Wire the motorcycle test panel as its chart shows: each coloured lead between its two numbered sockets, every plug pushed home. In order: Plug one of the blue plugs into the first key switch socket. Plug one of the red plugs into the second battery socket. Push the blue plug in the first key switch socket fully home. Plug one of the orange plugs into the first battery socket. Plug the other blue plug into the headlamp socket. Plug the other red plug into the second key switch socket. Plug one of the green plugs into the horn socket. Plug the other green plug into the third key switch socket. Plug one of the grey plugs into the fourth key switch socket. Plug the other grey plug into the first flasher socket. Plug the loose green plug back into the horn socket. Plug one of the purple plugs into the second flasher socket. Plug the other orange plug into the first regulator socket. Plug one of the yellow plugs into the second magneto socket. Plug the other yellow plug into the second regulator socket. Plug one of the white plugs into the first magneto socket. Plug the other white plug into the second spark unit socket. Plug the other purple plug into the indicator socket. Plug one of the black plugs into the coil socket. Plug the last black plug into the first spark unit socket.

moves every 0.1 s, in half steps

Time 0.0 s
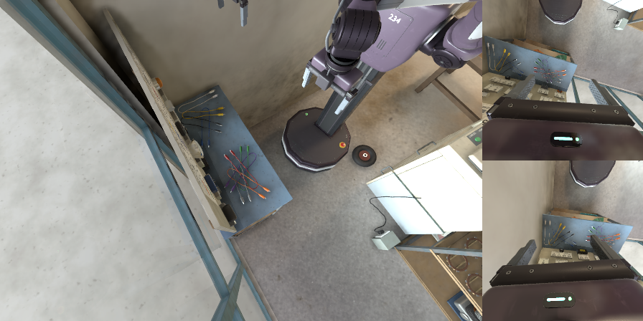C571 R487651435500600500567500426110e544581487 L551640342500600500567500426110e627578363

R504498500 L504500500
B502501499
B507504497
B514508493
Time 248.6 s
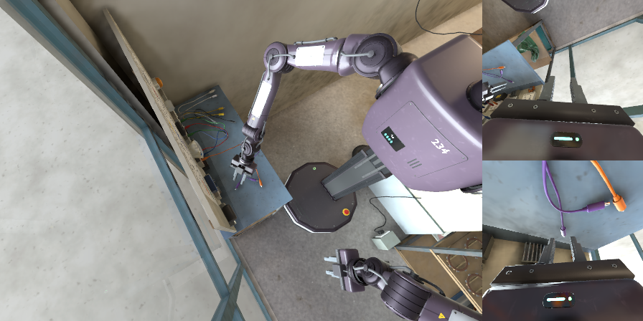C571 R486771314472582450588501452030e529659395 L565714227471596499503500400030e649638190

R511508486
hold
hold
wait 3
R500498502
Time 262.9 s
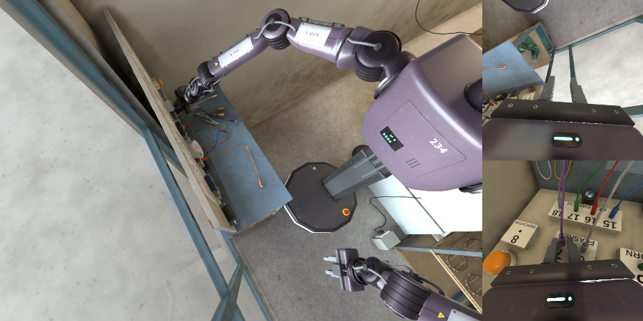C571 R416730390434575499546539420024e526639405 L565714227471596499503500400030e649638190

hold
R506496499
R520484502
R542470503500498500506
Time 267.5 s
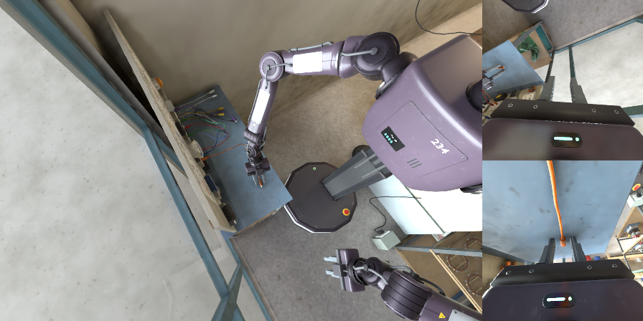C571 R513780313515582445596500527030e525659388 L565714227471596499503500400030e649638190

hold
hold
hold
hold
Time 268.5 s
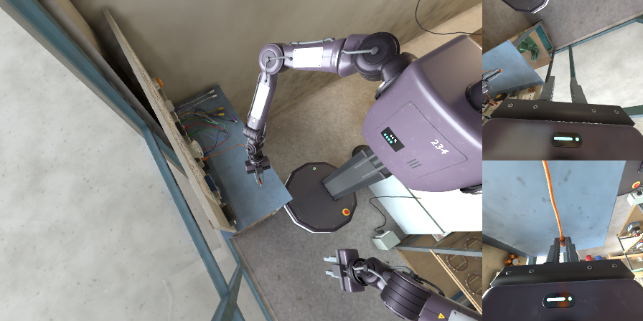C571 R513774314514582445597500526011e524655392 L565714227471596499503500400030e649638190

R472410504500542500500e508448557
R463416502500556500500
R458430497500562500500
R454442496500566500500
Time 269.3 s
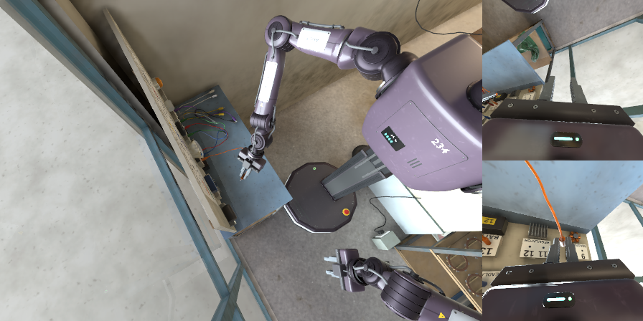C571 R491748313463582456576500435011e529645406 L565714227471596499503500400030e649638190

R431512498500564500500e479530455
R427530488500550502500e478538442
R432540481500532500500
R449534481500516500500
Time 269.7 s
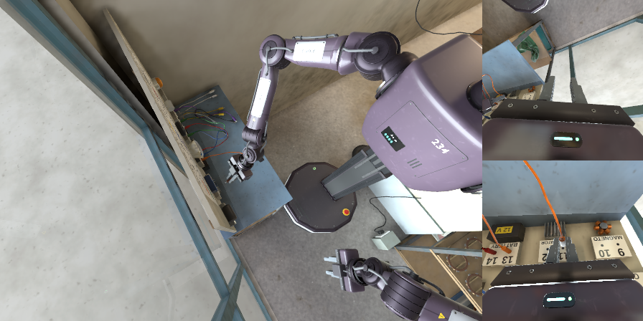C571 R475755310450582471551500414011e525652395 L565714227471596499503500400030e648638190

R470522485
R489510494
hold
hold
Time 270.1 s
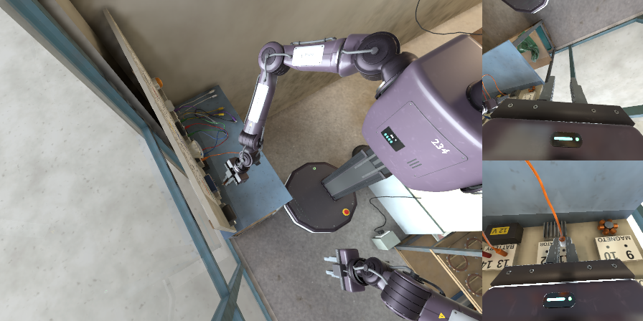C571 R473757309450582471550500413011e524655391 L565714227471596499503500400030e649638190

hold
R493498496500500502500
R484496490
R480496488500500502500
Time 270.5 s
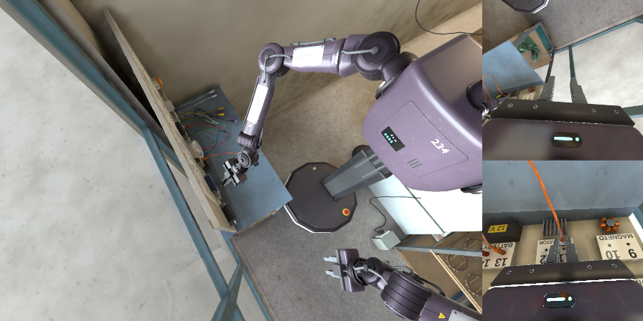C571 R470757308449581471550500413011e524655390 L565714227471596499503500400030e649638190

R480496488
R484498490
R487498493
R491498494
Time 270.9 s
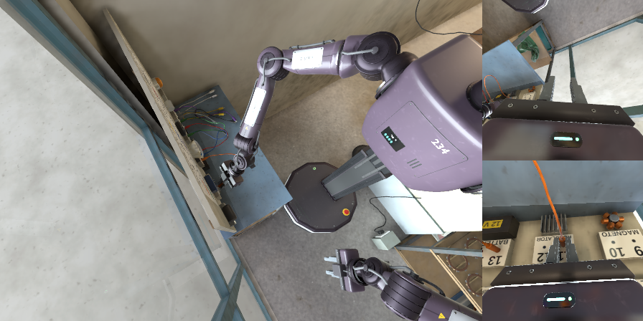C571 R467757306449581471550500413011e523656387 L565714227471596499503500400030e649638190

R489496494
R486498491
R484498490
R482498490
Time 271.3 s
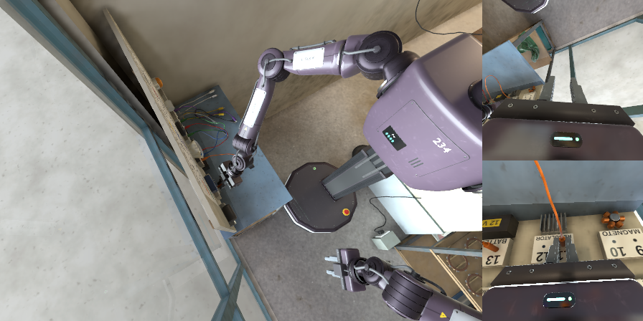C571 R466757305450582471550501414011e522656385 L566713227471596499503500400030e648638190

R480496488
R480496490
hold
hold
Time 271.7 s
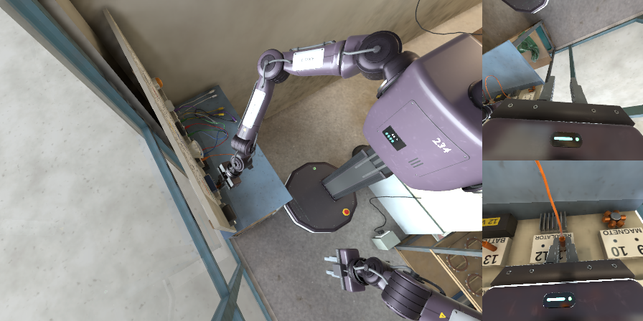C571 R465757305450582472550501414011e522657384 L565714227471596499503500400030e648638190

R485494493501502496500
R485494493504500491500
R483494492500494498500
R483496492494488507500
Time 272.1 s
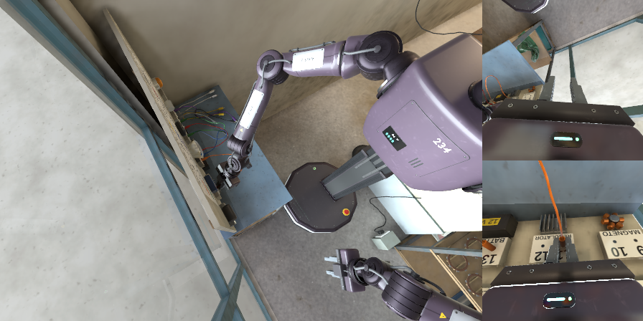C571 R465757305455585472553500415011e521656383 L565714227471596499503500400030e648638190

R483496492491492514500
R483498492488498518500e503502507
R484498490488508518500
R484496490491514512500
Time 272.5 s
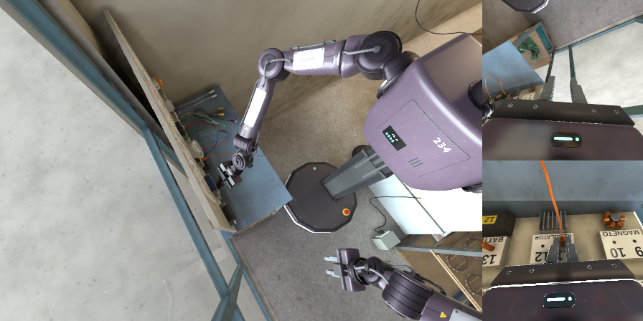C571 R465757305447579468552501415011e522657385 L565714227471596499503500400030e648639190

R486494489497518505500
R486494489500518498500
R486492489502510492500
R484492490503502488500
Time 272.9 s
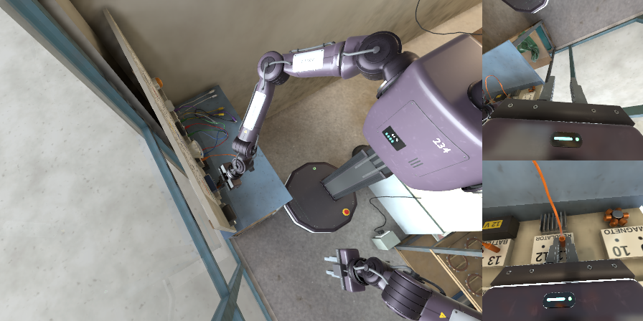C571 R465757304449583475545501411011e522658383 L565714227471596499503500400030e648638190

R484492490502496490500
R483492492501490496500
R483494492494492507500
R483496492490498516500
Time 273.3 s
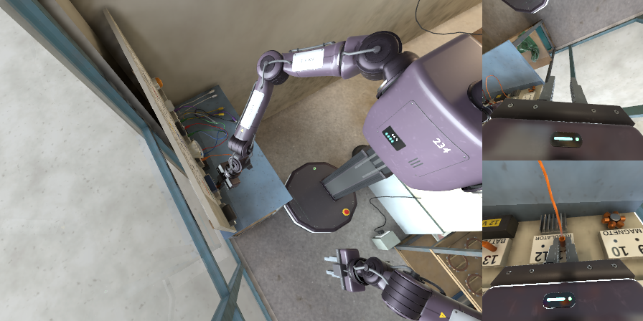C571 R465757305453584473550501413011e522657383 L565714227471596499503500400030e648638190

hold
hold
hold
R495494497495500505500
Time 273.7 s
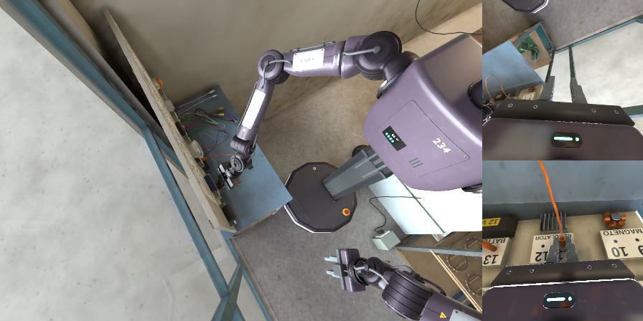C571 R465757305451582472550501413011e522657384 L565714227471596499503500400030e648638190

R502494500
R504494501
R504494501
R504494501
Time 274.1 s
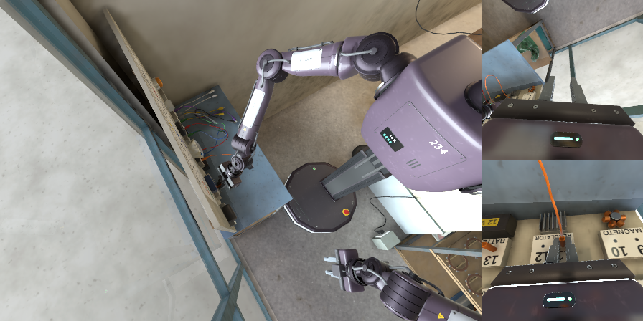C571 R465757305450581471550500413011e523657386 L565714227471596499503500400030e649638190

hold
R504494501500500502513
hold
hold
hold
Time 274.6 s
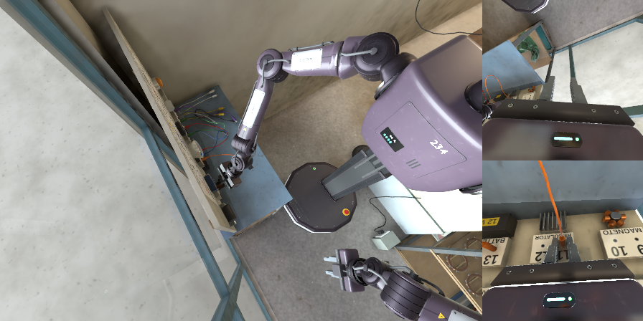C571 R465757304449581471550500413016e523657386 L565714227471596499503500400030e649638190

hold
hold
R503498503
R514486509
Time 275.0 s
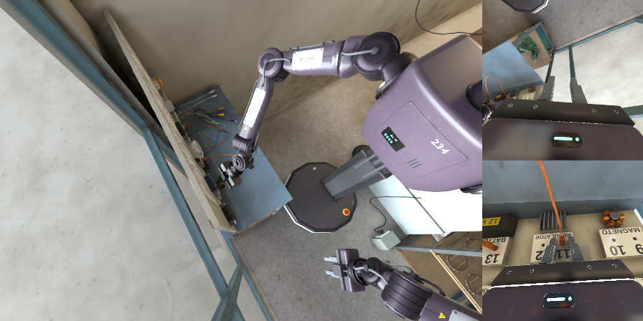C571 R466756305449581471550500413024e523657386 L565714227471596499503500400030e649638190

R531468519500500500506
R554448524501494496500e503464544
R573434524504488493500
R582430518508480490500
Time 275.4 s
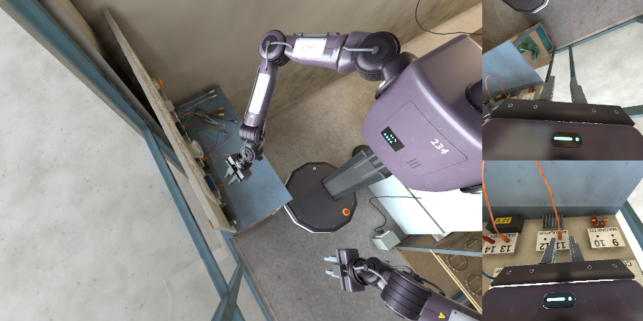C571 R479744310454583469555500417028e524649396 L565714227471596499503500400030e649638190

R588430509511472486500
R589428505514470484500
R589428505514470484500
R587428504514470484500
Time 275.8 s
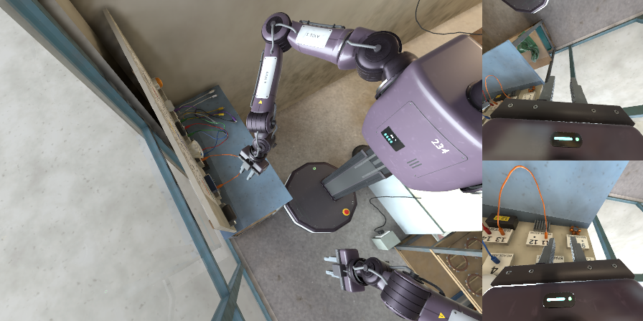C571 R498729311470590469573500431030e526641404 L565714227471596499503500400030e649638190

R585430504515470487500
R574440506515472489500e486478487
R560450505512478490500
R542464503509484494500
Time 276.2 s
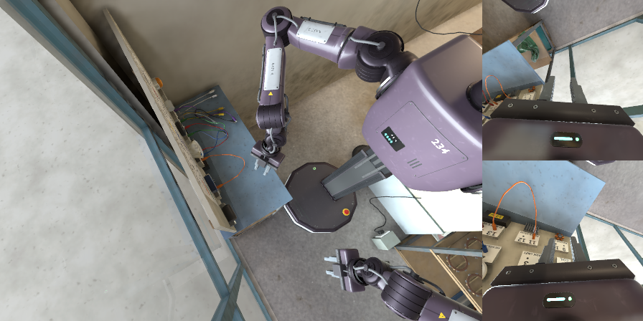C571 R513716311482595473584500446030e525636403 L565714227471596499503500400030e649638190

R528476502507490495500
R516488501
hold
hold
hold
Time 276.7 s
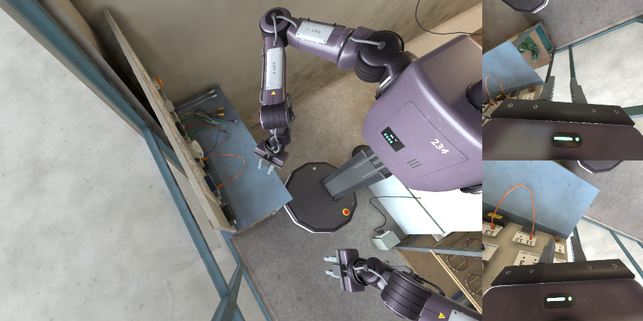C571 R515714312485596475586500448030e524636402 L565714227471596499503500400030e649638190

hold
B500499501
B499493506
B496484516
B494473529
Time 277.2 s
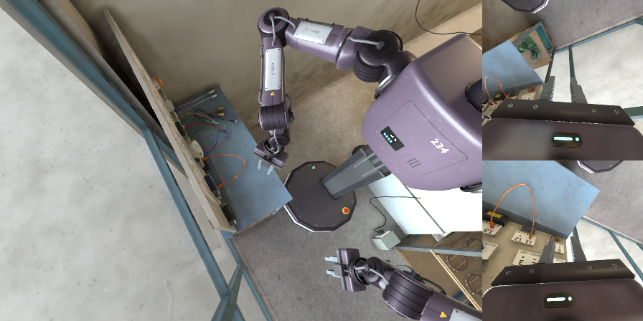C571 R515714311485596475587500450030e521636403 L566714227471596499505500400030e650638194

B492462540
B491453548
R498500508 B490447554
B489444558
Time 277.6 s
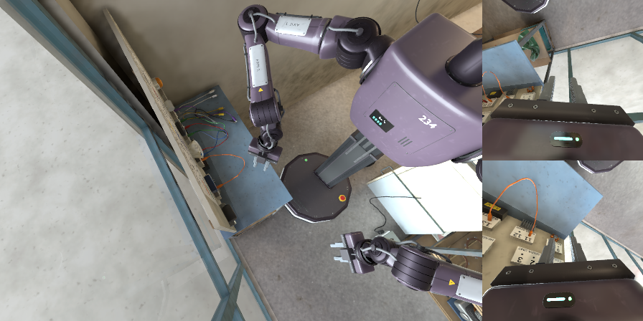C571 R510714315489595473593500463030e503636406 L573713240471596494519500402030e661639217

B489443560
B490444559
B491447555
B491453549
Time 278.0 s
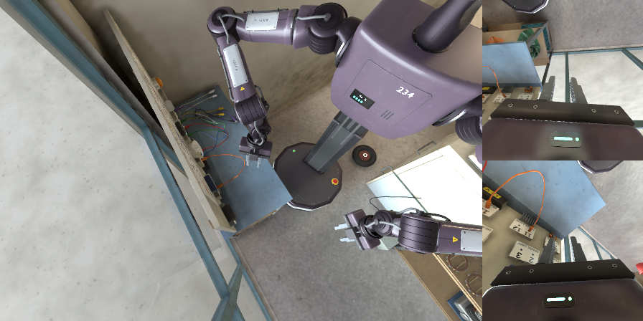C571 R503714317494596471598500480030e481636405 L579714254473596489537500407030e670638248

B492461541
B494471531
B496482519
B498493508
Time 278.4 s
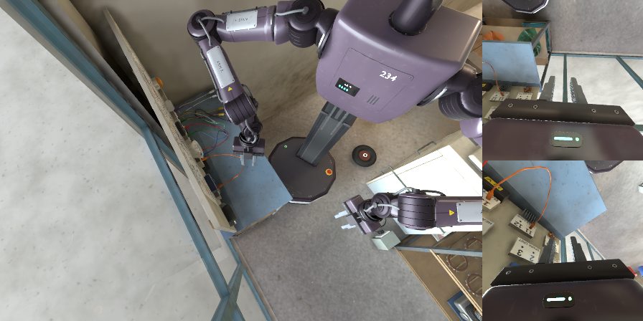C571 R499714318497595470600500490030e468636402 L580713263474596486546500411030e672638265

hold
hold
hold
hold
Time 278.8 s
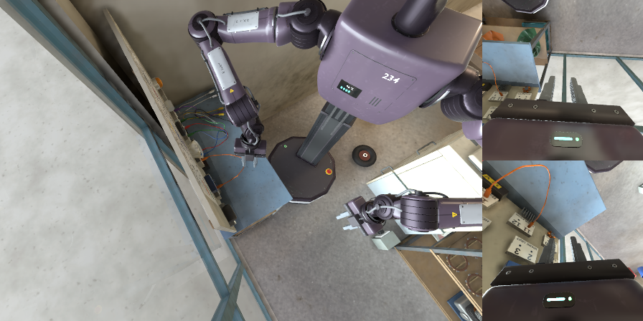C571 R500714317497596471600500490030e468636402 L582714262474596487546500411030e673638266

hold
hold
hold
hold
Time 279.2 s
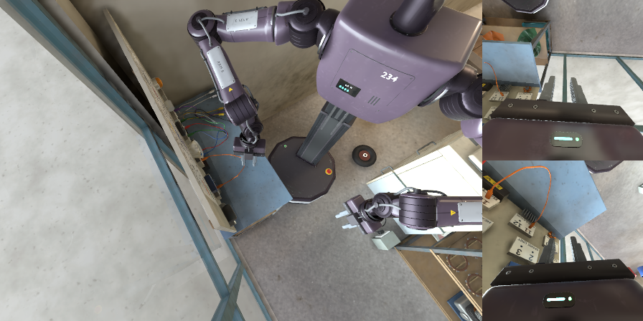C571 R500714318497595470600500490030e468636403 L581714263474596486546500411030e672638266

hold
R493510525499490502500
R481522551497480500500
R472534579496468499500
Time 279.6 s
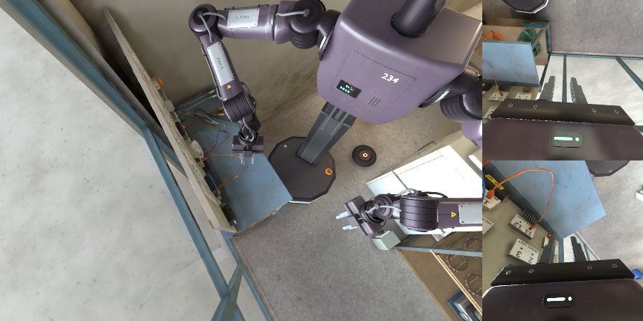C571 R498717322499595470600500498030e470634410 L581714262474596487546500411030e672638266

R464542599494458498500
R460546608494456498500
R458548607493454500500
R459548605493452500500
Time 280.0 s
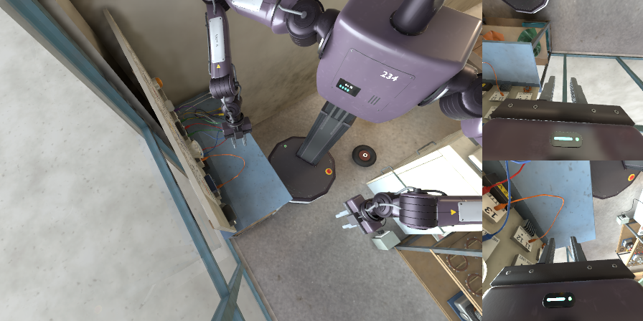C571 R491726342509594468597500526030e478624432 L581713263474596486546500411030e672638266

R458550607494454498500
R458550607495454496500
R458548607495452496500
R458548607495452496500
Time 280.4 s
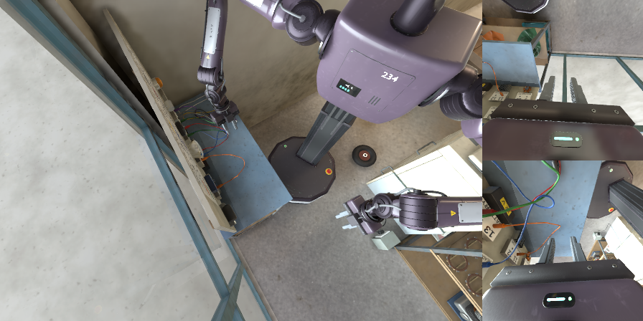C571 R481737365523592469581500558030e482619438 L581714263474596487546500411030e672638266

R458550607495454496500
R458550607495452496500
R457550605497452498500
R455550604498452496500
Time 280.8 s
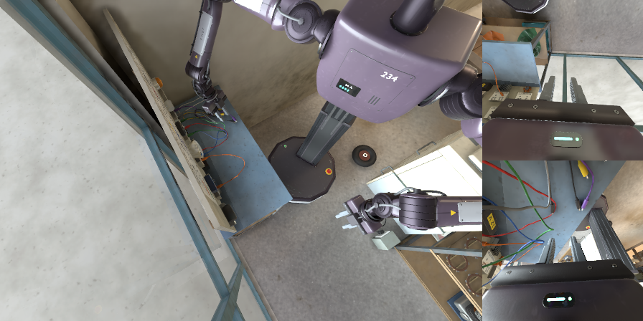C571 R471748389536590476555500583030e480623434 L581714263474596487546500411030e672638266

R455550607498452496500
R455550604498452496500
R458550601499454494500e480574437
R469556580501464496500
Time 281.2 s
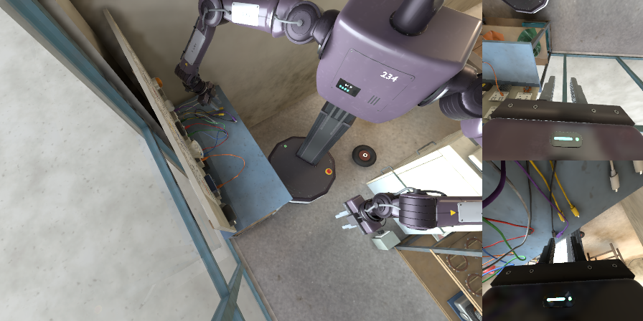C571 R461760412546588489523500597030e475638424 L581714263474596486546500411030e672638266

R477560553500474500500
R495552529502486501500
R503536510
R505518504
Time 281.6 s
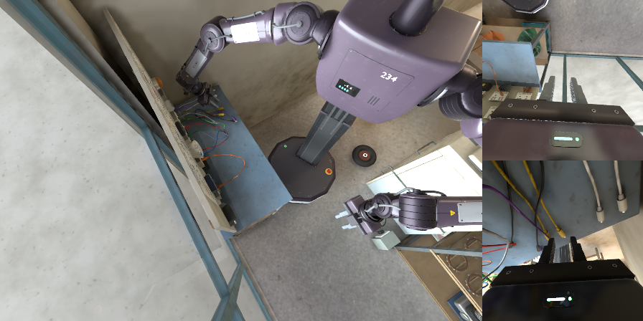C571 R457772422549587497507500600030e475651414 L581714263474596487546500411030e672638266

R504506501
hold
R501498498500498500500
hold
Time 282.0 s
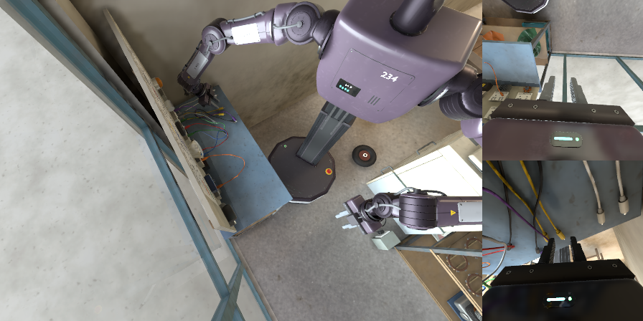C571 R458773422549587497506500600030e476652414 L581714263474596487546500411030e672638266

hold
hold
hold
R504498501
R506498502
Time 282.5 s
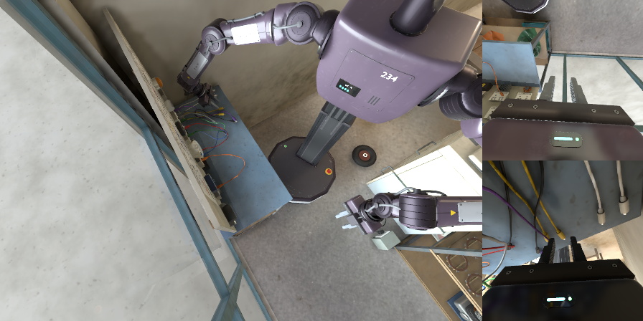C571 R458773422549587497506500600030e476652414 L581714263474596487546500411030e672638266

hold
hold
hold
R514514495499502502495
R525530491
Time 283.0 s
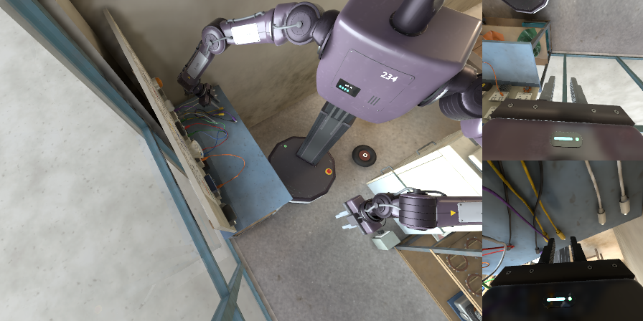C571 R459774422548588497506500600030e476652414 L581714263474596487546500411030e672638266

R522532491500502500500
R511528496
R504516501
hold
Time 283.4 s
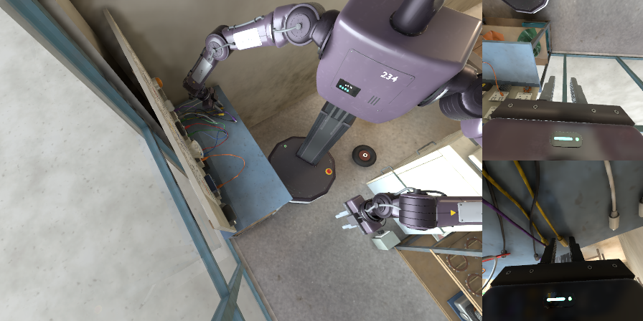C571 R461781421549587496507500600025e478657412 L581714263474596487546500411030e672638266

hold
R502498501500500500475
hold
hold
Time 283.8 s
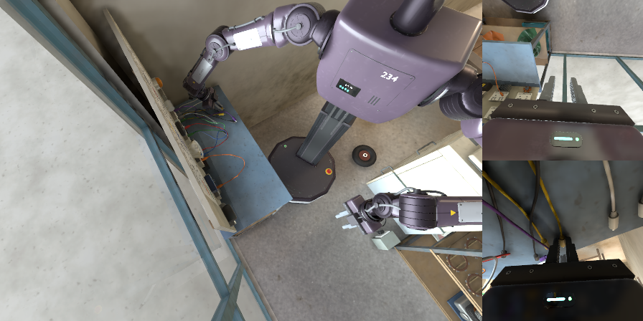C571 R461781421549587496507500600011e478657412 L581714263474596487546500411030e672638266

hold
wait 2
R500486500
R500470500499502502500
R504456498501506508500
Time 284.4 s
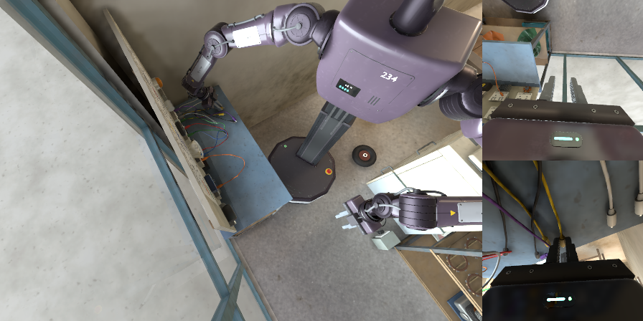C571 R461779421548587496507500600011e477654414 L581714263474596487546500411030e672638266

R509446495502510514500
R510438493502518517500
R508436493501524516500
R504424495501528511500
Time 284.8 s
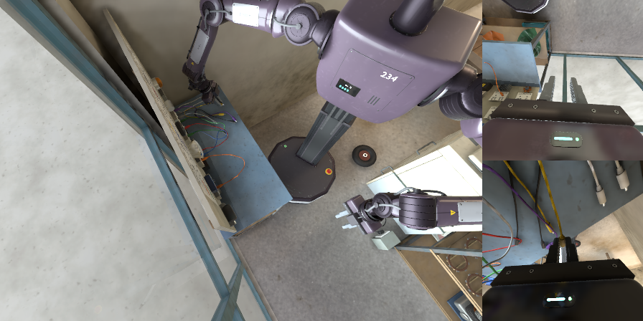C571 R462765419536593492520500598011e477634429 L581714263474596486546500411030e672638266

R500410500502532507500
R500396497501536508500
R502386494503540510500
R506382489504542508500e561412552
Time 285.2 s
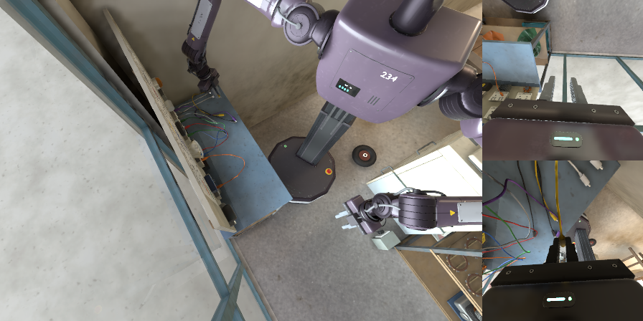C571 R461743418526595486546500589011e485612440 L581714263474596487546500411030e672638266

R508384486504542505500e567424547
R505388486500542500500
R501390488495542494500
R498392486489538489500
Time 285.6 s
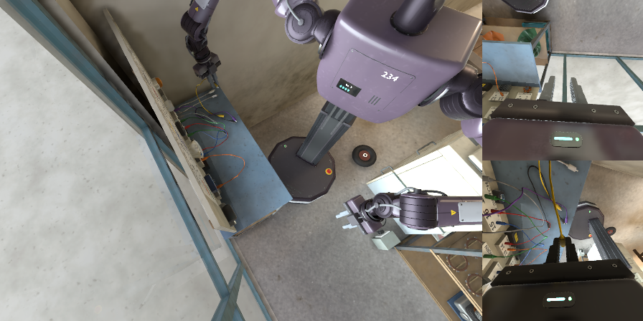C571 R462718415519596479572501569011e500596448 L581714263474596487546500411030e672639266

R498392483485534486500
R501394478481530485500
R502398474477524485500
R505400471475518483500
